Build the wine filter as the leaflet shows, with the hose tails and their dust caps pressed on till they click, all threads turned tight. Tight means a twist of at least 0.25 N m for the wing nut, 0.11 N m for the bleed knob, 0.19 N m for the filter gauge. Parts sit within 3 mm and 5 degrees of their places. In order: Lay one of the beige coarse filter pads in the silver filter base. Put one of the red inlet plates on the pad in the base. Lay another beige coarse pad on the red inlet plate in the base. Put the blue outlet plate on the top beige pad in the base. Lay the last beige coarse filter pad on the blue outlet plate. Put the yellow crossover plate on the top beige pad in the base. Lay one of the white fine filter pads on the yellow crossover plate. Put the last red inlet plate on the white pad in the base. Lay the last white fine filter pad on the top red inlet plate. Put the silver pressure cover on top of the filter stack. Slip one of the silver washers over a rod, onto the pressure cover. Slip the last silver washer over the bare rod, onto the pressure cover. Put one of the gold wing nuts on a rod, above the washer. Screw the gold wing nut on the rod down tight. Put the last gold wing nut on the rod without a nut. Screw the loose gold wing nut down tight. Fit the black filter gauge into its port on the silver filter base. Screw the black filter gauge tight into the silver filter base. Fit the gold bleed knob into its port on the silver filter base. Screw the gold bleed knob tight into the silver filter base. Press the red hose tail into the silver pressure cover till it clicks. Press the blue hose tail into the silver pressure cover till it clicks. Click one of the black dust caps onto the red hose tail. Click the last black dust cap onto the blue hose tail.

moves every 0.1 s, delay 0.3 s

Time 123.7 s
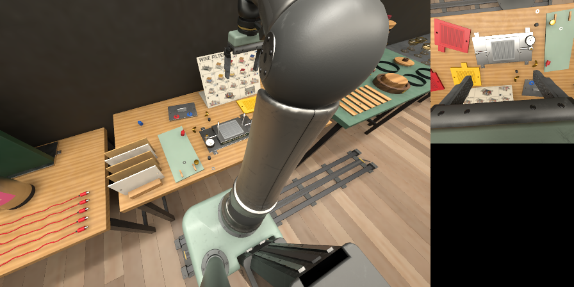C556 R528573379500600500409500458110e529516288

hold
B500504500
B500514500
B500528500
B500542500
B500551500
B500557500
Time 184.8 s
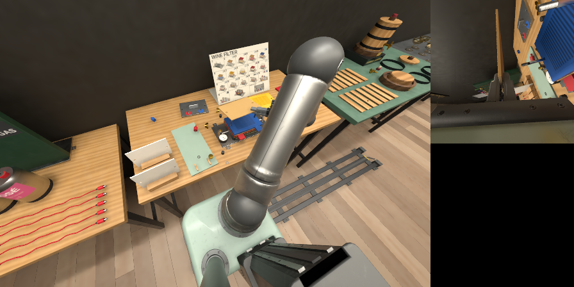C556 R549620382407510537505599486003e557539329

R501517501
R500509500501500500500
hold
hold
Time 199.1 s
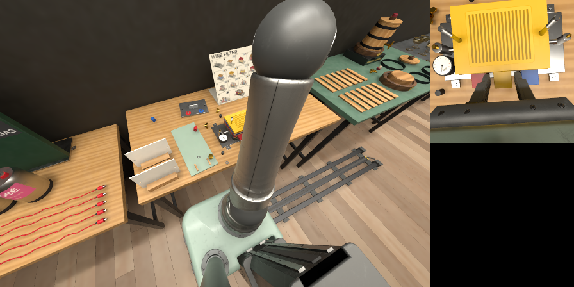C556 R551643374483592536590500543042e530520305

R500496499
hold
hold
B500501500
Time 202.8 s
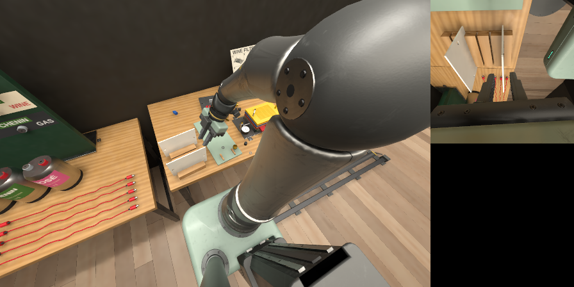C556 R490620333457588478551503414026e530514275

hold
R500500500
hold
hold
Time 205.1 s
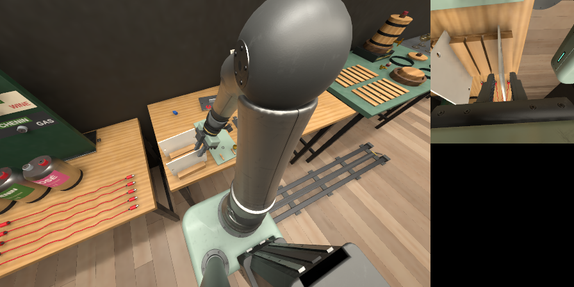C556 R485637330456587476548500412025e522516288

R500500500500500500495
hold
R500500500500500500497
hold
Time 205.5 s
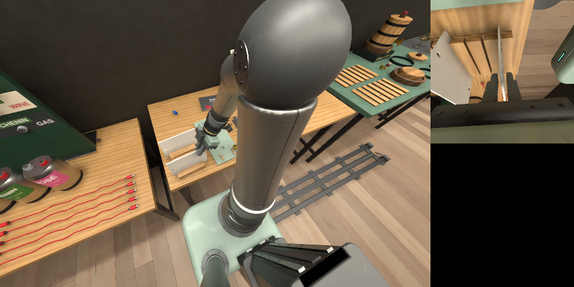C556 R484637330456587476548500413014e522516288

R500500500500500500497
hold
hold
R500500500500500500504
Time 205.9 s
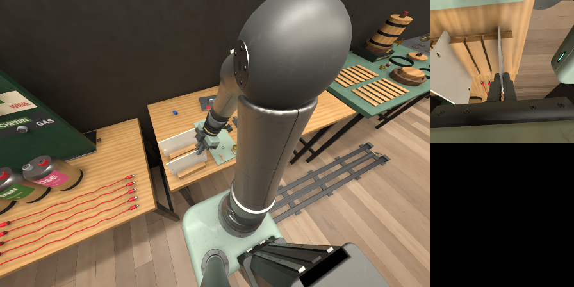C556 R484637330456587476548500413004e522516288

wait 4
R501479501
R504458503
R514451507
R523456514
R534469520
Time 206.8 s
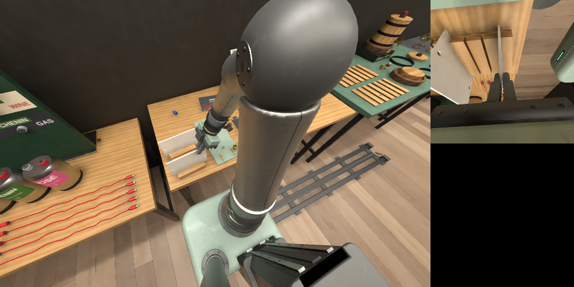C556 R485633330456587476548500412003e524515285

R543483525
R547494529501500502500
R548498529504499505500
R547500530509499508500
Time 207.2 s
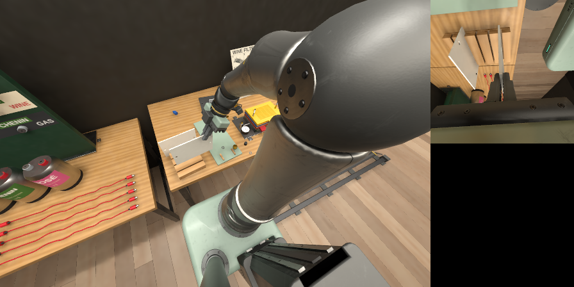C556 R494614337456587476548501412003e530514275

R546500531513499511500
R546499531515499514500
R546498531517499515500
R545498531520499515500
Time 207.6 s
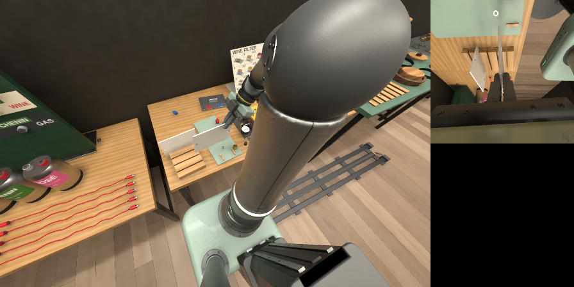C556 R515612350450584482549510413003e529515285

R545498532521500514500
R546497533522501514500
R546496532524501514500
R547496531525502514500
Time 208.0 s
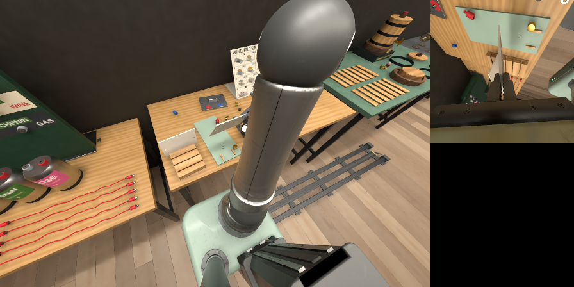C556 R536611364432573501544543421003e531519302

R547496532524503513500
R547498532524504511500
R546500530524505510500e547530517
R545508529523506510500e556531507
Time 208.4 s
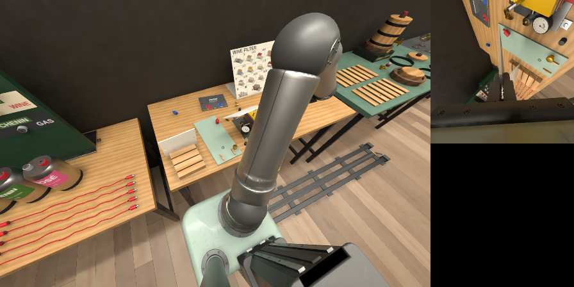C556 R557610378418552525530576442003e544529320

R543517527521507509500e559535502
R535529523519507508500e554539501
R525537518517506506500e545541502
R516535512512505504500e531535504
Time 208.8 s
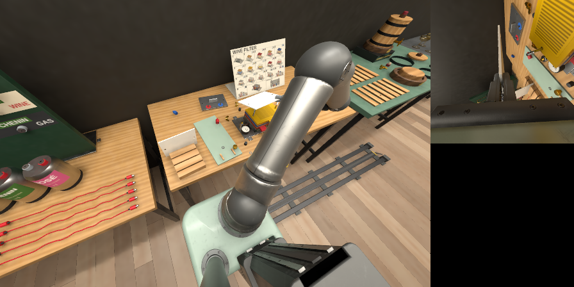C556 R578611392414525544513595472003e566542329

R508528507507504503500
R503520504504502501500
R502515502502501500500
R500508500
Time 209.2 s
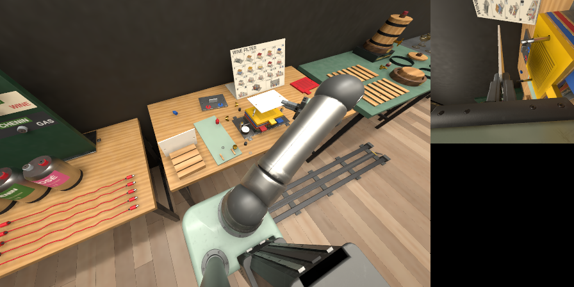C556 R590625400417504556502600496003e585560330

hold
hold
hold
R500504500500500501500
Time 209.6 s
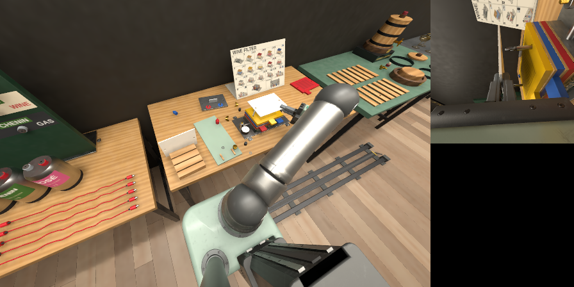C556 R591632401418500558500600500003e588566332

R499507500e506505497
R499509500499500500500e507505496
R500509500497499499500e505503496
R500512501494500498500
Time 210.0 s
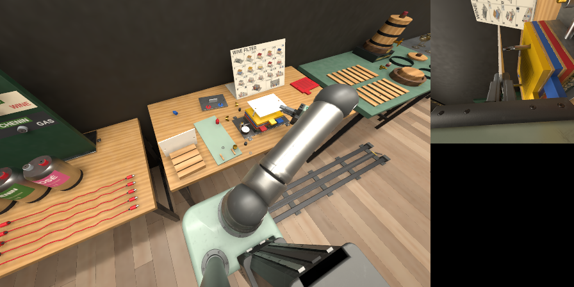C556 R591633401418500558500600500003e589566332

R500513500493500497500
R499508500496500497500
R500503501
R500500500499500500500
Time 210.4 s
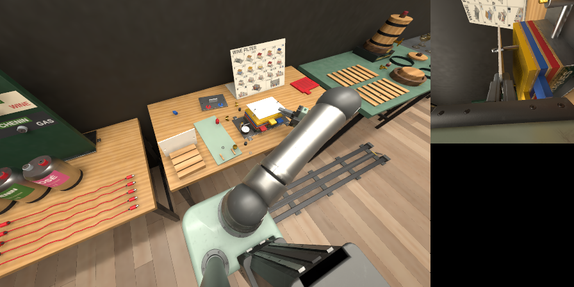C556 R591638401418505557502600494003e591567331

R500500500
hold
hold
R500502500495500498500
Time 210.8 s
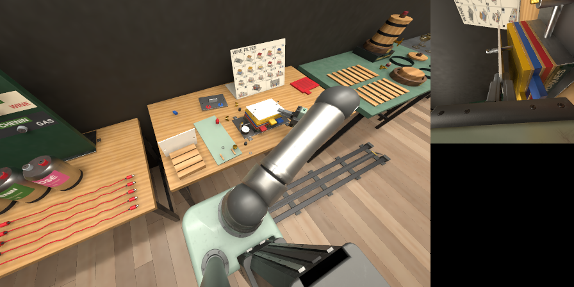C556 R591639401418508557504599491003e590567331

R500504501490500495500
R499502501493500496500
R500501500497500499521
hold
R500500500
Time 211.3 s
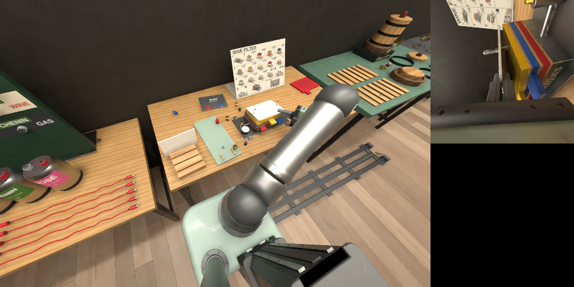C556 R591640401419516556507598483003e588565332

hold
R501500499
R507500495
R513500490
R516500488
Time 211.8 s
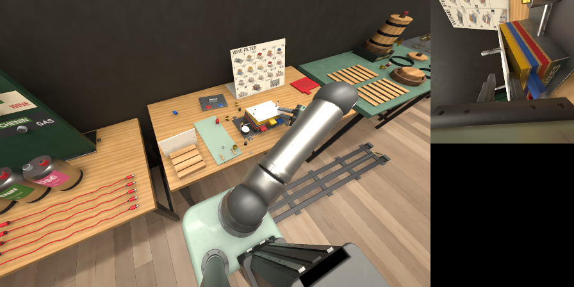C556 R591640402419518556508598481024e587565332

R515500490
R509500494
hold
hold
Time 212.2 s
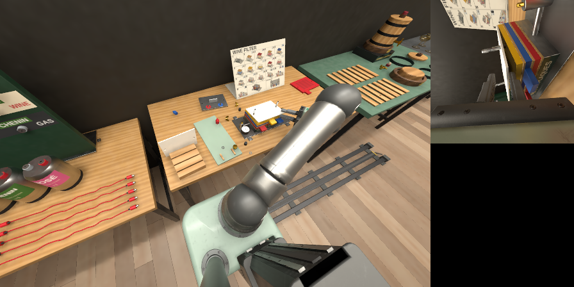C556 R595640399419518556508598481024e590565331

hold
R500489500
R500480500
R500480500
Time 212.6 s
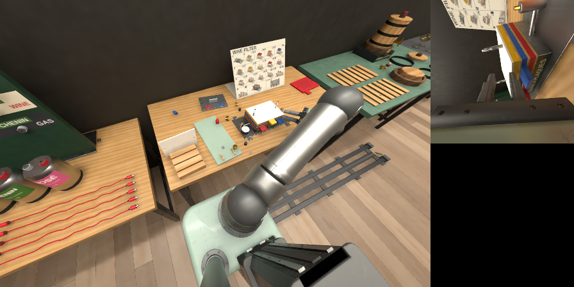C556 R598640396419518556508598481024e591566330

R500484500
R500491500
hold
hold
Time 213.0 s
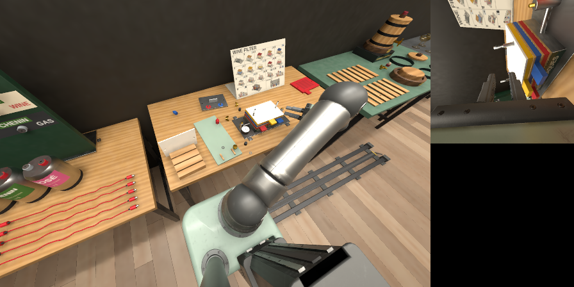C556 R598633396419518556508598481024e589562328

hold
B500499500
B500494500
B500485500
B500475500
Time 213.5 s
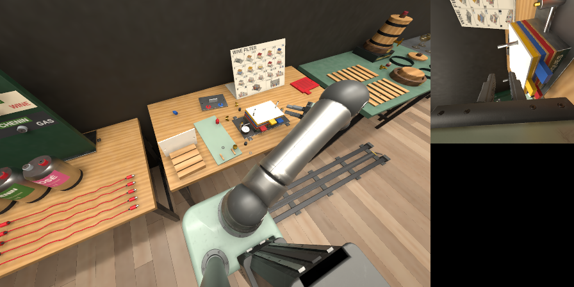C556 R598631397419518556508598481024e588561328

B500465500
B500456500
B500449501
B500443501
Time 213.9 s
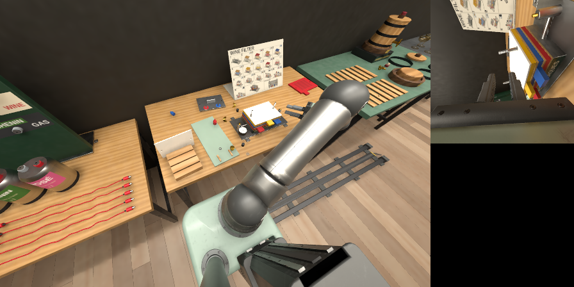C556 R598631397419518556508598481024e589561328

B500438500
B500435500
B500434500
B500435500
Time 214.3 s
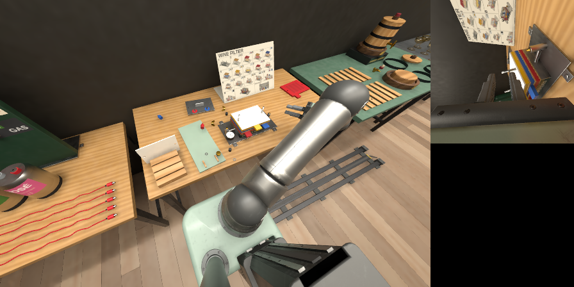C556 R598631397419518556508598481024e588561328

B500438501
B500441501
B500446500
B500453500
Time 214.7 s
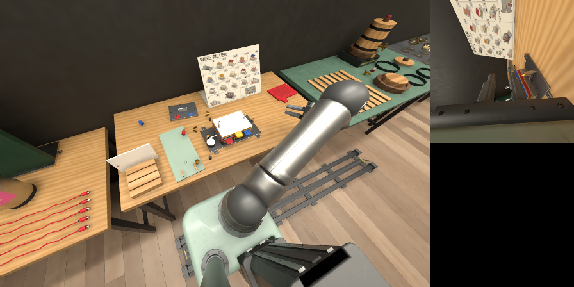C556 R598631396419518556508598481024e588561328

B500461500
B500470500
B500480500
B500490500
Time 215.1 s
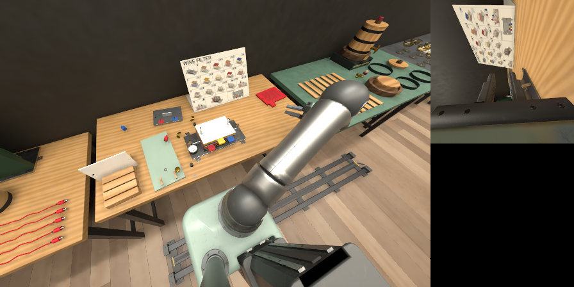C556 R598631396419518556508598481024e588561328

hold
hold
hold
hold
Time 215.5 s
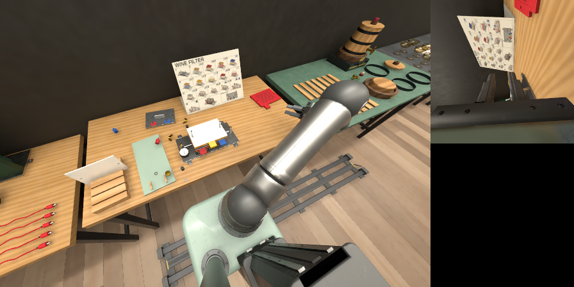C556 R598631396419518556508598481024e588561328

R499500502498500500500
R496502514487503500500
R493504527475506499500
R492505530470508498500
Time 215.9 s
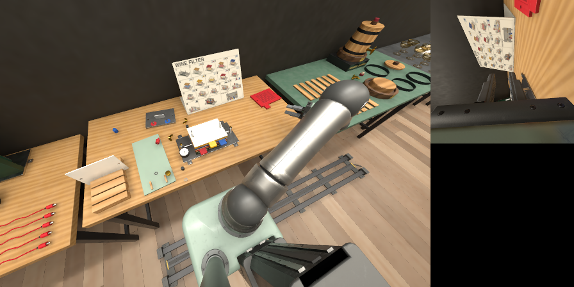C556 R598631397419518556508598481024e588561328

R494505527469509498528
R495504524470511498500
R495504523471514497500
R495504521471515496500
